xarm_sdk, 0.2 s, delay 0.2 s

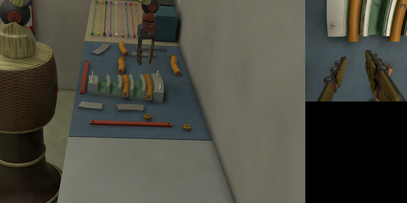R 606 175 109, -1 0 -100, -94 -33 1, 40. Base. Camera 641 -1599 935, 1 86 -51, 99 4 10
arm.set_servo_cartesian([606.5, 175.2, 108.9, 179.5, 0.3, -70.9])
arm.set_gripper_position(257)
base.move(0.0, 0.0, 0.0)

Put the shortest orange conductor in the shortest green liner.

arm.set_servo_cartesian([528.0, 223.1, 120.9, 179.7, 0.2, -82.0])
arm.set_gripper_position(308)
